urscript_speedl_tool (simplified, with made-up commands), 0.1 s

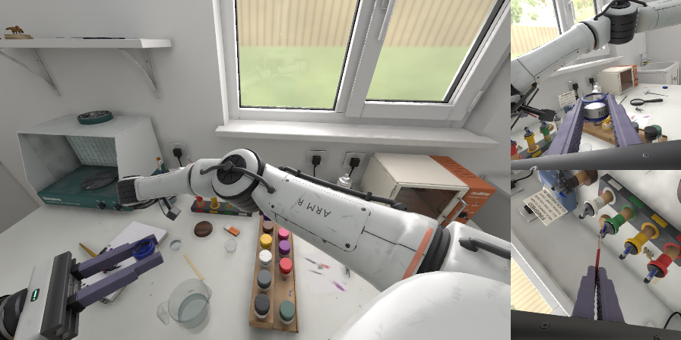R -166 403 538, 46 45 77, -76 64 8, 5. L -197 330 213, 82 0 57, 57 0 -82, 36. Base. Head -35 34. Camera 582, 0 56 83, 100 0 0

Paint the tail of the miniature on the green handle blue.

right: speedl(in_tool([0.008, 0.020, 0.008, 0.00, 0.00, 0.00]), a=5)
right: rq_move(255)
left: speedl(in_tool([0.000, 0.000, 0.000, 0.00, 0.00, 0.00]), a=5)
left: rq_move(255)
set_base([0.000, 0.000, 0.00])
set_head([0.00, 0.00])
